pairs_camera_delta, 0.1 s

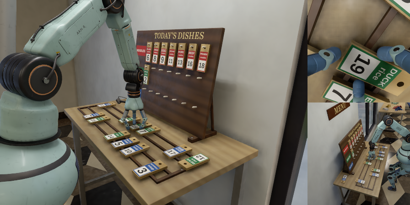R -96 114 1064, -1 96 29, 82 -16 55, 55, tips 0 -35 147, 31 18 146, -31 18 146. Base. Camera 1201, 1 -96 -29

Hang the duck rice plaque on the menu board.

position x=+0 y=+7 z=+2 rotation rx=+0.1 ry=+0.0 rz=+0.0 grip=-18 thumb thumb_x=+0 thumb_y=+5 thumb_z=+0 index index_x=-4 index_y=-2 index_z=+0 middle middle_x=+4 middle_y=-2 middle_z=+0
